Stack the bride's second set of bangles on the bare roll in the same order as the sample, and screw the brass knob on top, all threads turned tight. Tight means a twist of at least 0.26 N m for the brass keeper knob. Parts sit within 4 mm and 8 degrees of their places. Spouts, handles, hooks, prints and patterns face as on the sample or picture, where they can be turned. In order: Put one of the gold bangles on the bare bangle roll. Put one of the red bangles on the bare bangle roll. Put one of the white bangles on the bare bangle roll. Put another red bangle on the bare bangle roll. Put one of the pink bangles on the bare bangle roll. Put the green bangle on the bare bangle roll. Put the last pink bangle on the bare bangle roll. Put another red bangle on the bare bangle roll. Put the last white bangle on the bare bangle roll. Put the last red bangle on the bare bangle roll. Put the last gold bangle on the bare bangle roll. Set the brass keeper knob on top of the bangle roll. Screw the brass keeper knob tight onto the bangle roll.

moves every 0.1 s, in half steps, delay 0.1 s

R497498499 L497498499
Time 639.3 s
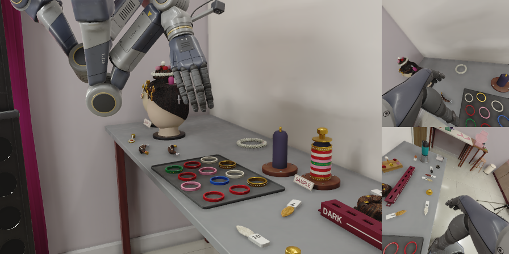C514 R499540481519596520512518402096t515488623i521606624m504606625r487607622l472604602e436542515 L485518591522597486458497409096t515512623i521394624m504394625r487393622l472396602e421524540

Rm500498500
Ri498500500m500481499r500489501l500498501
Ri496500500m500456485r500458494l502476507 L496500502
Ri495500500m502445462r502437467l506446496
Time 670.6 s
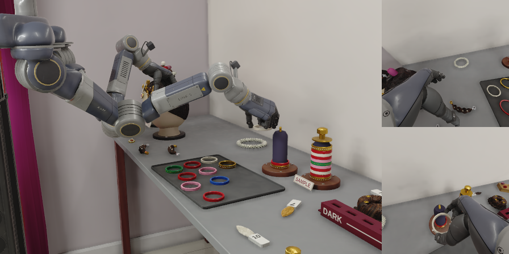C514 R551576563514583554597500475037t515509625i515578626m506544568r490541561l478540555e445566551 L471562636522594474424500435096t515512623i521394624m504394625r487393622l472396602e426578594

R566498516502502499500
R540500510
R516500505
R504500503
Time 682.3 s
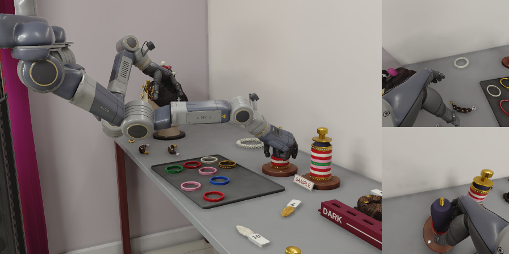C514 R564603566514584552597500475045t515505625i515587626m506543572r490541563l479540558e453566542 L471562636522594474424500435096t515512623i521394624m504394625r487393622l472396602e426578594

R472494465500498500500e482520505
R442496461r500500501e459540513
R416500475500496500500r500499501
R401504497503494501500
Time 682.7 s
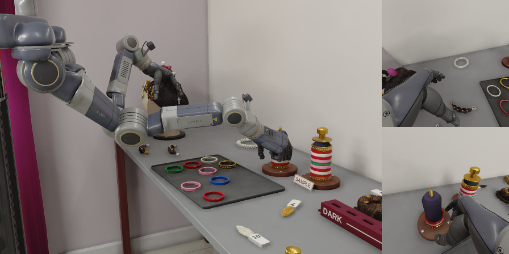C514 R556602558514584552597500475044t515506625i515587626m506543574r490541565l479539559e448571543 L471562636522594474424500435096t515512623i521394624m504394625r487393622l472396602e426578594

R396508514503494501500
R395510521500494500500
R395510521500494500500
R395510521501494502500
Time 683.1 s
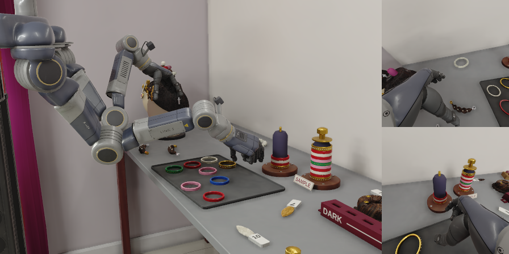C514 R533604561512584553598499479044t515506625i515587626m506543574r490540566l479539560e430584544 L471562636522594474424500435096t515512623i521394624m504394625r487393622l472396602e426578594

R395510521503494501500
R398512522e417538461
R414512517501496502500
R439508513
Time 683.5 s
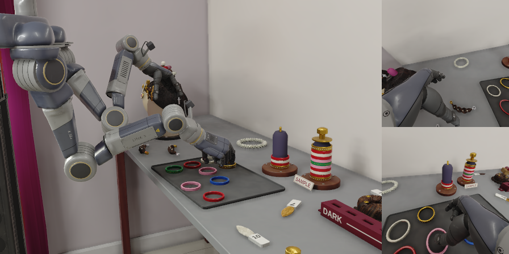C514 R512606565511583554598499482044t515506625i515587626m506543574r490540566l479539560e410595537 L471562636522594474424500435096t515512623i521394624m504394625r487393622l472396602e426578594

R464504506501498502500
R486502503
hold
hold
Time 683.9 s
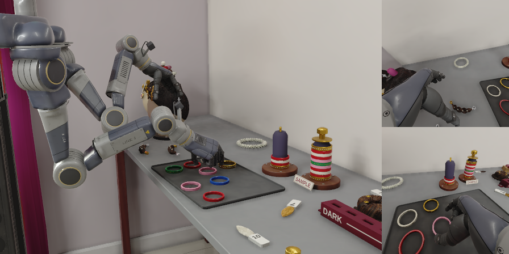C514 R505607566509583555599500483044t515506625i515587626m506543574r490540566l479539560e404597531 L471562636522594474424500435096t515512623i521394624m504394625r487393622l472396602e426578594

hold
R497506499
R497516499
R497522499
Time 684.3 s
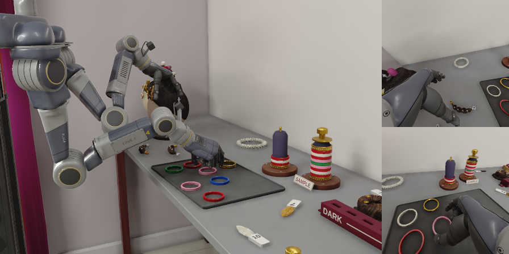C514 R505608566509583555599500483044t515506625i515587626m506543574r490540566l479539560e404598531 L471562636522594474424500435096t515512623i521394624m504394625r487393622l472396602e426578594

R498522501
R498520501
R497514499t500502500i500497500
R497506499t500503500
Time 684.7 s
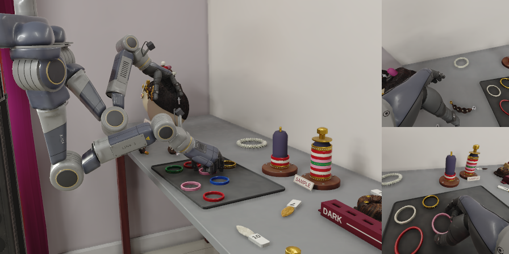C514 R505613566509583555599500483044t515506625i515587626m506543574r490540566l479539560e402598529 L471562636522594474424500435096t515512623i521394624m504394625r487393622l472396602e426578594

R497504499i500496500
Ri500496500
Rt499503500
Ri500496500
Rt499504500i500496500
Ri500496500
Ri500496500
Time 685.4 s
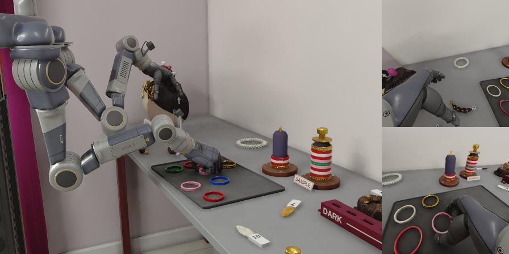C514 R505613566509583555599500483039t516508625i515582626m506543574r490540566l479539560e402598528 L471562636522594474424500435096t515512623i521394624m504394625r487393622l472396602e426578594

Rt499504500i500495500
hold
Rt499500500i500499500
Rt499504500i500496500m500500499r500500499l500500499
Rm500500497r500500497l500500497
hold
Ri500495499m500500497r500500497l500500497
hold
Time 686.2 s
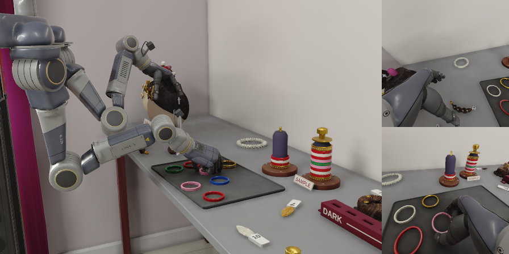C514 R505613566510583555599500483038t516509625i515580626m506543571r490540563l479539557e402598528 L471562636522594474424500435096t515512623i521394624m504394625r487393622l472396602e426578594

Rt499505500m500500498r500501498l500501499
R498500501
R500486500
R504468500
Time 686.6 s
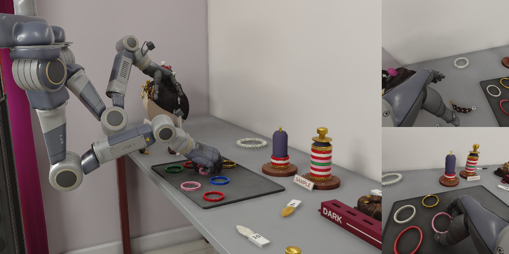C514 R505613566509583555599500483037t516509625i515579625m506543569r490541561l478540555e402598528 L471562636522594474424500435096t515512623i521394624m504394625r487393622l472396602e426578594

R522444499
R545428498500502500500
R566426500
R575430500500504500500
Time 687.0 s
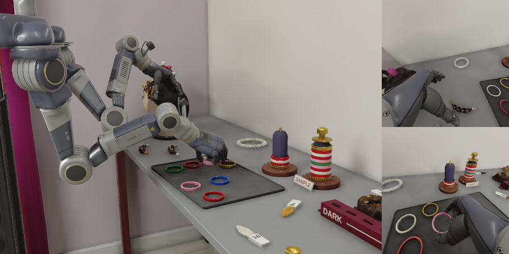C514 R510603566509583555598500483037t515509625i515579625m506543569r490541561l478540555e409595537 L471562636522594474424500435096t515512623i521394624m504394625r487393622l472396602e426578594

R579432498e584442554
R579432498499506498500e583436543
R580432500499506498500
R581436499499506498500
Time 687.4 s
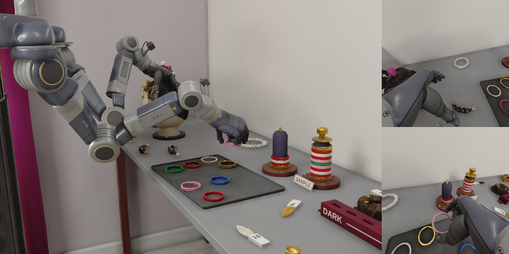C514 R528588566511583554598501480037t515509625i515579625m506543569r490541561l478540555e428582549 L471562636522594474424500435096t515512623i521394624m504394625r487393622l472396602e426578594

R588448498502506499500
R592460498502506499500t501505500m500500499l501500499
R595476498
R591488500499504498500
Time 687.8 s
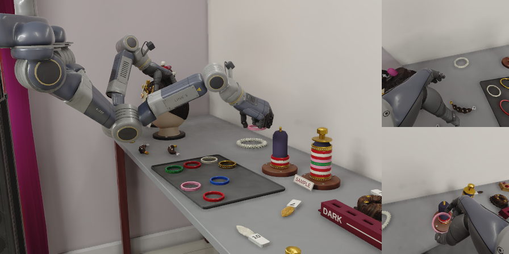C514 R547576566513583554597501476037t515509625i515579625m506543569r490541561l478540555e445568550 L471562636522594474424500435096t515512623i521394624m504394625r487393622l472396602e426578594

R568496499
R543500499
R519502501502502499500
hold
